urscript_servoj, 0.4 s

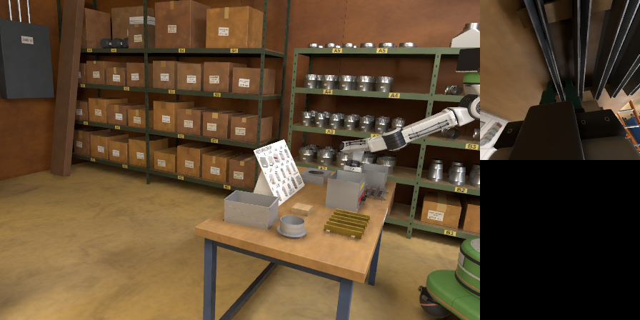R joints 23 62 93 61 -52 -88 45, 653 -417 26, 24 24 -94, -70 71 0, 22. Torso joints 469. Base. Camera 1842 1213 604, -30 -93 -22, -95 30 4
servoj([0.3958, 1.0821, 1.6227, 1.0691, -0.9056, -1.5434, 0.7884])
rq_move(195)
set_torso([0.469])
set_base([0.000, 0.000, 0.0000])

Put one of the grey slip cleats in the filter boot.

rq_move(254)
set_base([0.000, 0.000, 0.0001])
